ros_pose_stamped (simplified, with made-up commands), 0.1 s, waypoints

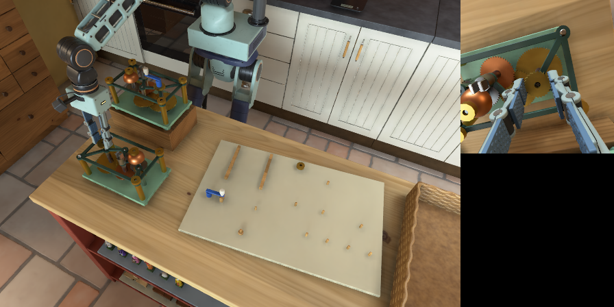R 699 -63 980, 12 0 -99, -2 -100 0, 34. Base. Camera 1120 558 1703, -58 -26 -77, -42 91 1
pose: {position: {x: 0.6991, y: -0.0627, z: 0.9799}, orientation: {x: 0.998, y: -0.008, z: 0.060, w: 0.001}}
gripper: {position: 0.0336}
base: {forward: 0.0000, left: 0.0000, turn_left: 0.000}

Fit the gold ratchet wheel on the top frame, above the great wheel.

pose: {position: {x: 0.6991, y: -0.0627, z: 0.9579}, orientation: {x: 0.998, y: -0.005, z: 0.061, w: 0.003}}
gripper: {position: 0.0000}
base: {forward: 0.0000, left: -0.0002, turn_left: 0.000}
